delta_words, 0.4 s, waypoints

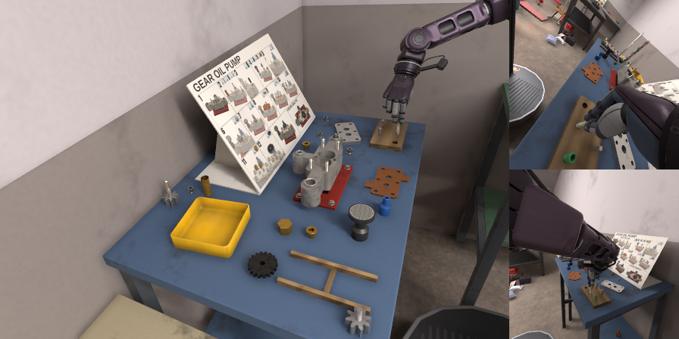R 354 458 845, 1 100 0, -58 1 -81, 1, tips 12 30 104, 19 42 105, 6 46 105, -8 35 51, -18 34 46. Base. Camera 518, -6 57 82, 100 10 0

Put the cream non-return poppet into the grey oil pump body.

R left 22 up 69 near 16 close 1t501506498i500500499m500498499r500500500l500500500
